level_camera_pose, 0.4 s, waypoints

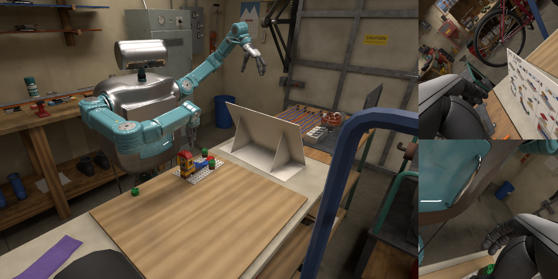R -81 535 1037, 1 100 1, 7 -1 100, 44, tips 15 17 124, 24 76 125, 7 76 125. L 221 250 1276, 0 100 0, -73 0 68, 96, tips 15 12 123, 21 -106 124, 4 -106 125. Base. Camera 657, 0 45 89, 100 -1 0
R480634509501600501507499600044t500500500i500500500m500500500 L555563569500600500427500568096t500500500i500500500m500500500 B500500500

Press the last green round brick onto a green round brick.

R454632481500600501502499600044
